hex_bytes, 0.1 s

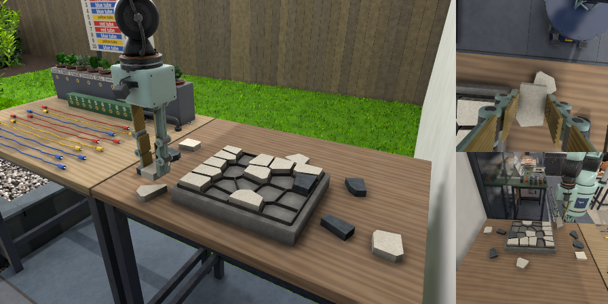R -192 372 698, -1 100 1, -83 -2 56, 44. Camera 472, -1 44 90, 100 2 0

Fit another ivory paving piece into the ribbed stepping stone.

7FE6BC7C27FF7FE677CE5
